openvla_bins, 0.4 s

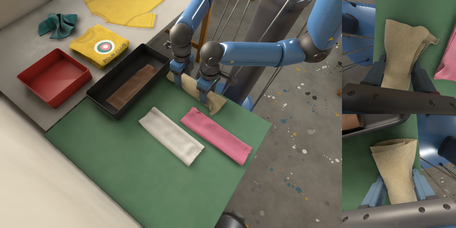R 52 -151 857, 9 53 84, 63 -68 36, 53. L 151 -76 819, 9 53 84, -63 69 -37, 52. Base. Camera 1503, 1 -47 -88

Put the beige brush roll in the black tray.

128 128 128 128 128 128 136 128 128 128 128 128 128 134 128 128 128
